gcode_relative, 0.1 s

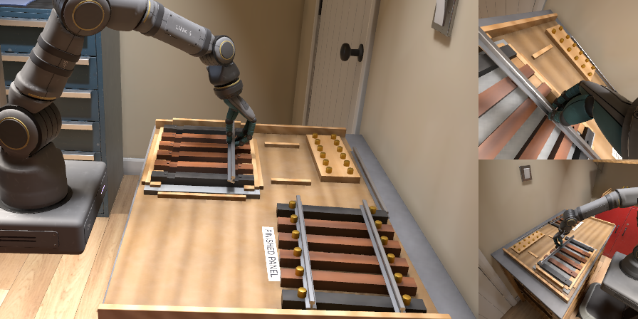R 473 166 82, -29 1 -96, 96 -2 -29, 2, tips 13 33 105, 18 47 105, 4 48 105. Base. Camera 406 -1036 578, 6 91 -41, 100 -4 6

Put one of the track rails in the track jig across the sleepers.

G91 G1 X0.2 Y1.5 Z-3.9 A-1.3 B-0.2 C0.3 S0.0
